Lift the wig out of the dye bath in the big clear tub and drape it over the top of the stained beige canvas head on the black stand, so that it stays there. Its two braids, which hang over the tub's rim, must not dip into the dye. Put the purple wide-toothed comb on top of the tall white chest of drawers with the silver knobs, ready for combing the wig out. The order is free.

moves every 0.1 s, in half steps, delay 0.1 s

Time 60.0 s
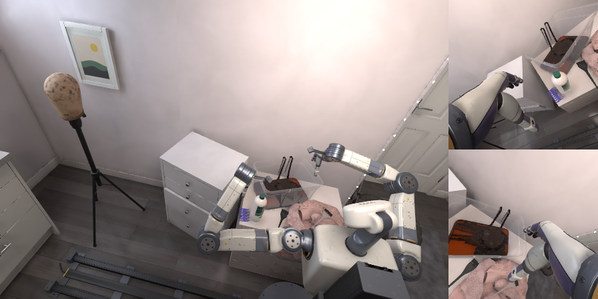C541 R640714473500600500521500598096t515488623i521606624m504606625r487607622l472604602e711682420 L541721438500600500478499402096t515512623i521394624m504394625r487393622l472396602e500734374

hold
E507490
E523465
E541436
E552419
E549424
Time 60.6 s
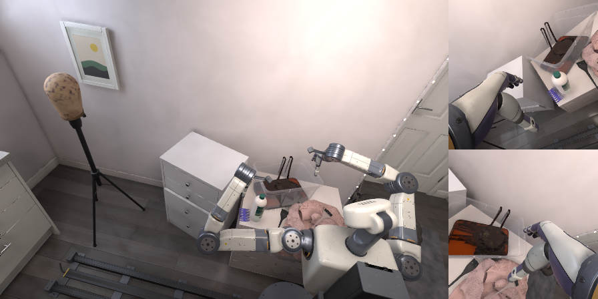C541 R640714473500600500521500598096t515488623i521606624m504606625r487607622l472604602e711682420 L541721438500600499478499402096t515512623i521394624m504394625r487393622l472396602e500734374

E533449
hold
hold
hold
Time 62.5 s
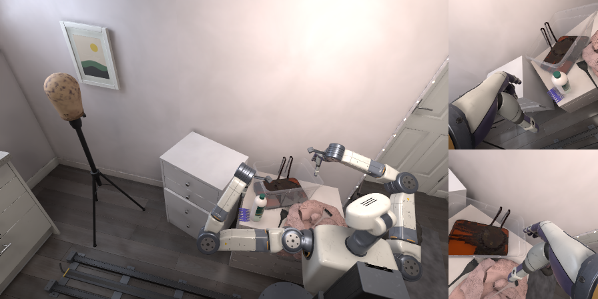C541 R640714473500600500521500598096t515488623i521606624m504606625r487607622l472604602e711682420 L541721438500600500479500402072t515512623i515395624m506457575r490460567l478461560e500734374

R580500470 L506574548500492500500e503534490
R597500463 L507588558500492500500e505530491
R604500458 L507596563502490501500e505528491
R607500457 L508600561502490501500e506530497
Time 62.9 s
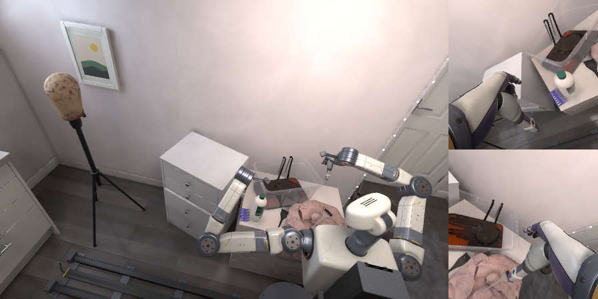C541 R656714467500600500521500598096t515488623i521606624m504606625r487607622l472604602e725683416 L542736448500600499484499401072t515512623i515395624m506457575r490460566l479461560e501739373

R604500458 L509604555503490499500
R606500459 L509610548503492499500
R604500458 L508614532e508530477
R604500458 L509616516502496501500e510536473
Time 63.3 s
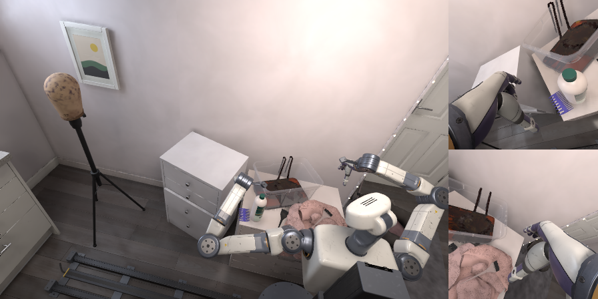C541 R676714458500600500521500598096t515488623i521606624m504606625r487607622l472604602e744687406 L544757458500600500490500401072t515512623i515395624m506457575r490460566l479461560e502744371

R604500458 L508616506e514542469
R606498459 L509614500e517544468
R606498459 L508598498e515538472
R606500459 L506576497
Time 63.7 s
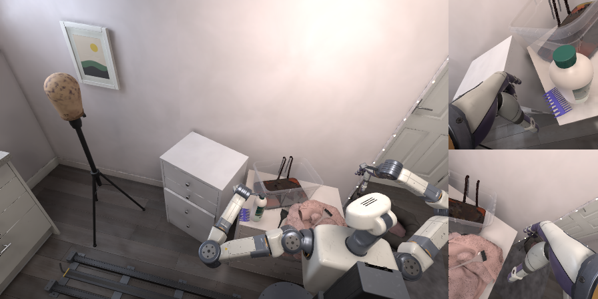C541 R697714450500600500521500598096t515488623i521606624m504606625r487607622l472604602e760693392 L546779459500600500491500400072t515512623i515395624m506457575r490460566l479461560e504751366

R604500458 L503544499500500500500
R601500459
R587500465
R566500474 L500500500
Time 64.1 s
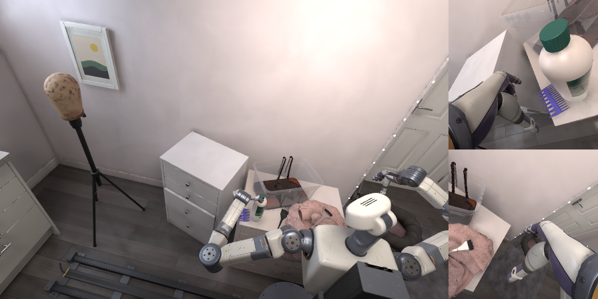C541 R717713442500600500521500598096t515488623i521606624m504606625r487607622l472604602e772701376 L546787459500600500491500400072t515512623i515395624m506457575r490460566l479461560e505754363

R537500486
hold
hold
R500500500
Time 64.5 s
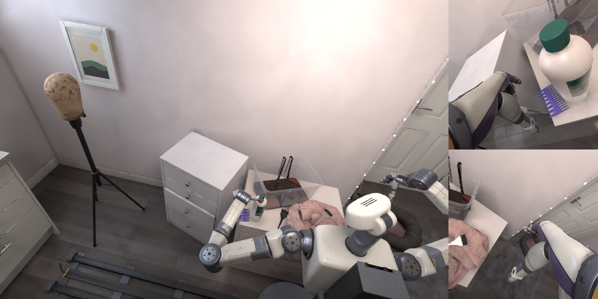C541 R723713439500600500521500598096t515488623i521606624m504606625r487607622l472604602e775705368 L546787459500600500491500400072t515512623i515395624m506457575r490460566l479461560e505754363

hold
hold
hold
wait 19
L515518501500502500500
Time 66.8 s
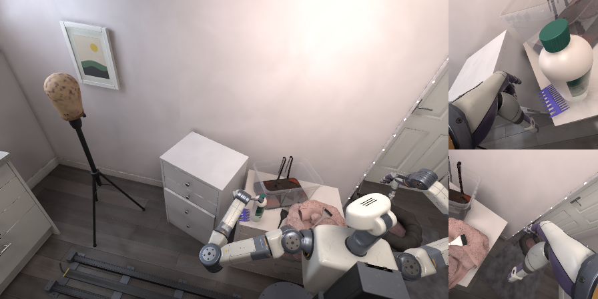C541 R724713439500600500521500598096t515488623i521606624m504606625r487607622l472604602e775705368 L546787459500600500491500400072t515512623i515395624m506457575r490460566l479461560e505754363

L532538504
L546562504500504500500
L545574506
L530580503501502498500
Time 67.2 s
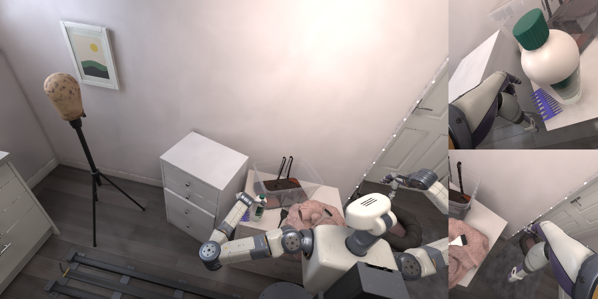C541 R724713439500600500521500598096t515488623i521606624m504606625r487607622l472604602e775705368 L553795460500600500489500401072t515512623i515395624m506457575r490460566l479461560e505754365

L515574501501502498500e502504508
L505560498
L503544499
L500524500
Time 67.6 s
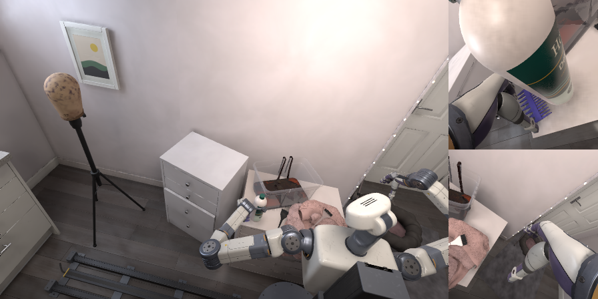C541 R723713439500600500521500598096t515488623i521606624m504606625r487607622l472604602e775705368 L556809460500600500488500401072t515512623i515395624m506457575r490460566l479461560e505754367

hold
hold
hold
L500500500
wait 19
L500502500
L500508500
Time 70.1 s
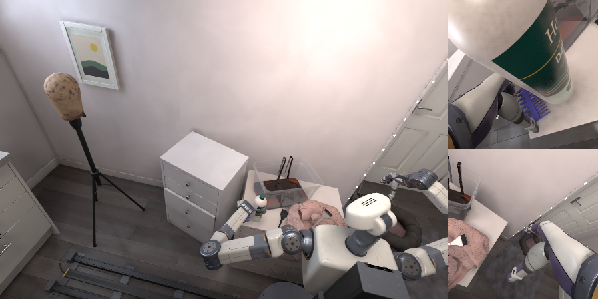C541 R724713439500600500521500598096t515488623i521606624m504606625r487607622l472604602e775705368 L556811460500600500488500401072t515512623i515395624m506457575r490460566l479461560e505755367

L501514498
L501516498
L500514500
hold
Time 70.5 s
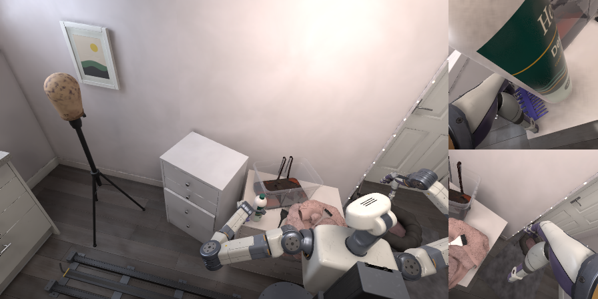C541 R724713439500600500521500598096t515488623i521606624m504606625r487607622l472604602e775705368 L556813460500600500488500401072t515513623i515395624m506457575r490460566l479461560e506756367

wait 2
Lt500494502i500507502
L499506497
L499504493
hold
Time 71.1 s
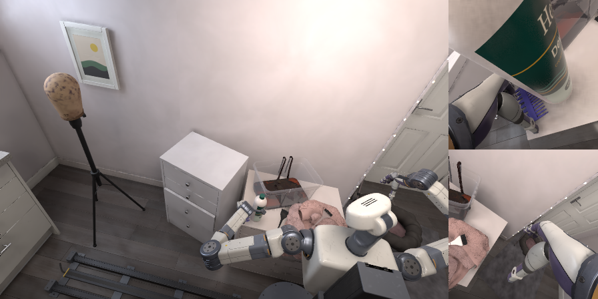C541 R724713439500600500521500598096t515488623i521606624m504606625r487607622l472604602e775705368 L556813460500600500488500401071t515513623i515397624m506457575r490460566l479461560e506756367

Lt500494501
L498504499
Lt501497501i500504501
Lt501495502i500507501m500500498r500500498l500500498
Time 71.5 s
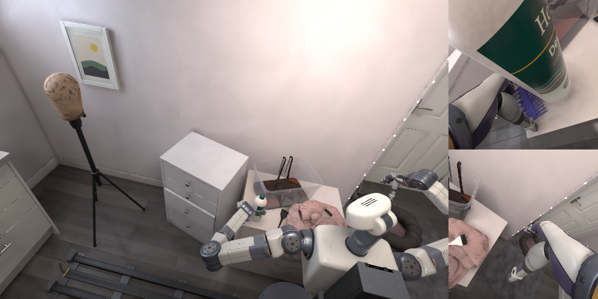C541 R724713439500600500521500598096t515488623i521606624m504606625r487607622l472604602e775705368 L556813459500600500488500401067t514510624i515399625m506457575r490460566l479461560e506756366

L500504500t501495502m500500497r500500497
Lm500500497l500500497
Lm500500497r500499498
hold
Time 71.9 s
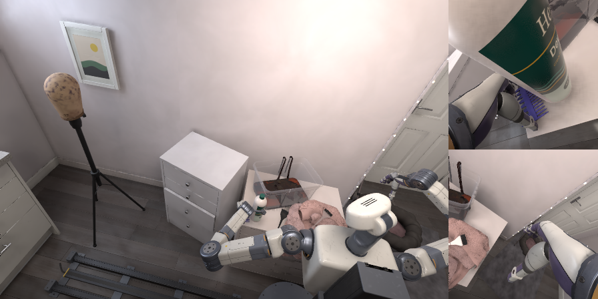C541 R724713439500600500521500598096t515488623i521606624m504606625r487607622l472604602e775705368 L556813459500600500488500401065t515509624i515402625m506457572r490460564l479461558e506756367

L498504495500494500500
L494504486500482500500
L492504477500470500500
L492504473500464500500
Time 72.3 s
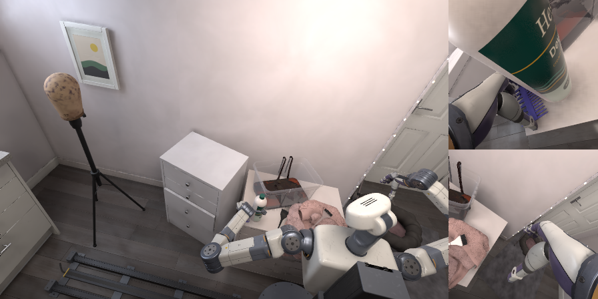C541 R724713439500600500521500598096t515488623i521606624m504606625r487607622l472604602e775705368 L556813458500600500492500400063t514508624i515402625m506457570r490459563l479461556e507758365

L492506473498464499500
L489506474498464499500
L489506474499464502500
L491506475499466502500e519528481
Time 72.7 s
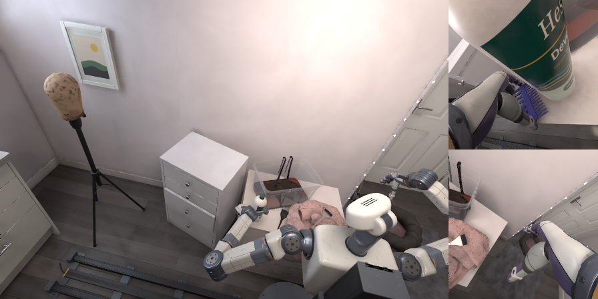C541 R724713439500600500521500598096t515488623i521606624m504606625r487607622l472604602e775705368 L554813453500600500519500402063t515508624i515402625m506457570r490459563l479461556e511765360

L492506480500472500500e514520487
L495508488
L498510495
L499508497
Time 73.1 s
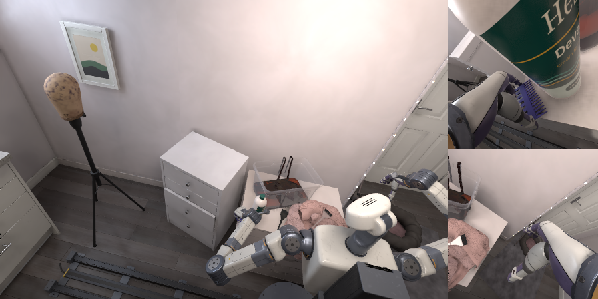C541 R724714439500600500521500598096t515488623i521606624m504606625r487607622l472604602e775705368 L552814450500600500534500406064t515508624i515401625m506457570r490459563l479461556e514769357

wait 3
Lt499493502i500510502m500500498r500500498l500499499
Lt499491502i501511502m500500497r500500497l501499498
Li501512502m500500497l501499498
Li501510502m500500497r500500497l501499498
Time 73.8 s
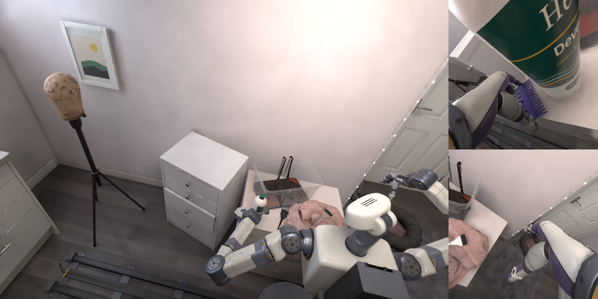C541 R724713439500600500521500598096t515488623i521606624m504606625r487607622l472604602e775705368 L552814450500600500534500406064t515508624i515402625m506457568r490459561l479460555e514769357

L498498499m500500497l500500498
L498482499
L493458501t500491502m500499498r500499498l500500498
L484428505
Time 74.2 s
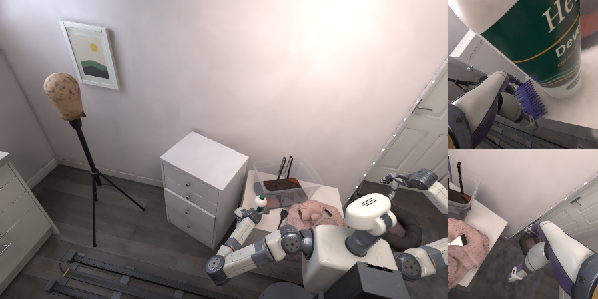C541 R723713439500600500521500598096t515488623i521606624m504606625r487607622l472604602e775705368 L552813449500600500534500406063t514508624i516402626m506456565r490459559l479460553e514769357

R500500500 L476408510
L474396518t501491502m500499499r499499499l500499499
L475390530e474464552
L476390541
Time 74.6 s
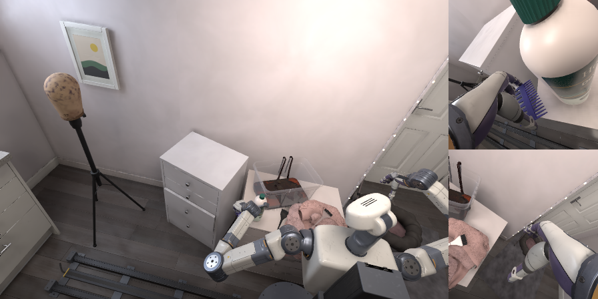C541 R723713439500600500521500598096t515488623i521606624m504606625r487607622l472604602e775705368 L548797451500600500534500406064t514508624i516402626m506455564r490458557l479459551e511765360

L478394550
L481396553
L475404559499502502500
L464418571499510502500
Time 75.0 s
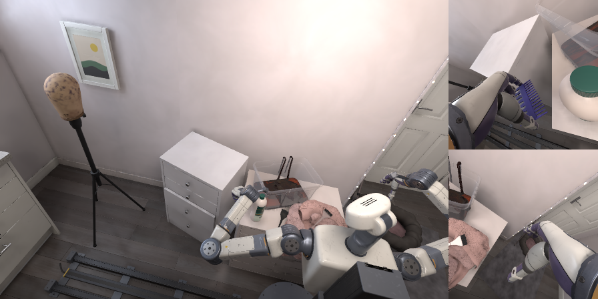C541 R723713439500600500521500598096t515488623i521606624m504606625r487607622l472604602e775705368 L544776460500600500534500406064t515508624i516402626m506455563r490458557l478459551e506756374

L455446585500518500500
L445474595500526500500
L438494599500530500500
L435502601502532501500
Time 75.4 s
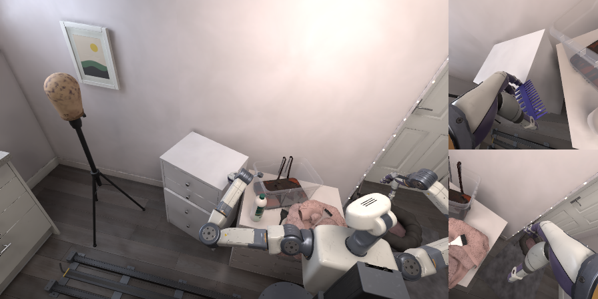C541 R723713439500600500521500598096t515488623i521606624m504606625r487607622l472604602e775705368 L536763476500600499523499403064t515508624i516402626m506455563r490458557l478459551e503744385

L435506601503532499500
L436506602503532499500
L436510598502530501500
L441518589502524501500e525396568
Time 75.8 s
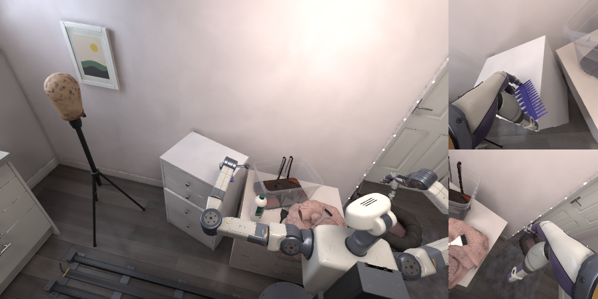C541 R723713439500600500521500598096t515488623i521606624m504606625r487607622l472604602e775705368 L524764496501600499502499400064t515508624i516402626m506455563r490458557l478459551e502728393

L449528579502518501500
L459542564502510501500
L465548552
L472550540502502501500
